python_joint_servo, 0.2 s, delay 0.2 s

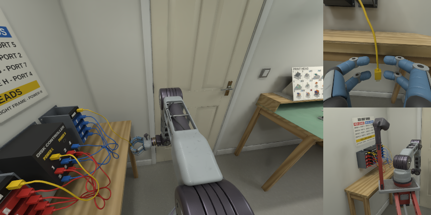R joints 32 76 96 86 84 -86, 834 -58 767, 49 86 -12, 87 -49 6, 28, tips 18 -22 130, 18 21 131, -18 22 130, -18 -22 131. Torso joints 419. Base. Camera 277 132 1414, 65 -56 -51, -65 -76 0
arm.servo_j([0.566, 1.323, 1.679, 1.504, 1.462, -1.495])
arm.gripper.move(0.028)
arm.move_thumb(0.018, -0.022, 0.130)
arm.move_index(0.018, 0.021, 0.131)
arm.move_middle(-0.018, 0.022, 0.130)
arm.move_ring(-0.018, -0.022, 0.131)
torso.move(0.419)
base.move(0.000, 0.000, 0.000)

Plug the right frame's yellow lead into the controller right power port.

arm.servo_j([0.569, 1.326, 1.678, 1.509, 1.474, -1.500])
arm.gripper.move(0.021)
arm.move_thumb(0.018, -0.017, 0.130)
arm.move_index(0.018, 0.018, 0.131)
arm.move_middle(-0.018, 0.018, 0.130)
arm.move_ring(-0.018, -0.018, 0.131)
